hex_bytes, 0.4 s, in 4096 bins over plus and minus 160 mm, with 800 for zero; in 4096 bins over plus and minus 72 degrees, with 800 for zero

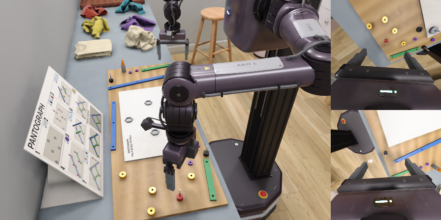R 15 600 1114, 0 100 -1, -100 0 7, 110. L 20 602 478, 0 100 0, 42 0 91, 110. Base. Camera 1541, -2 63 77, 100 3 0

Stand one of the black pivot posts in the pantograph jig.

7AE7DC8127F97F48CB000800800800800800800000800800800
